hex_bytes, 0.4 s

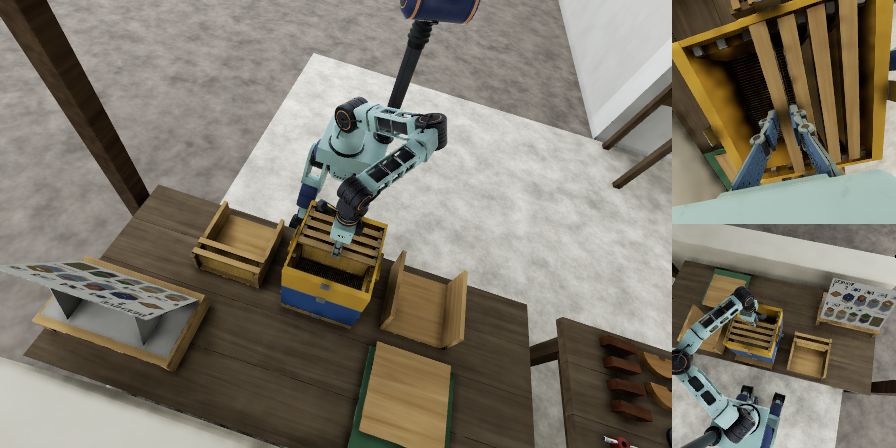R 138 896 491, 0 100 0, 28 0 96, 21. Base. Camera 1228, 12 83 54, 99 -15 0

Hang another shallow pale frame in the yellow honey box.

8047FF83F800800800FF6800800800
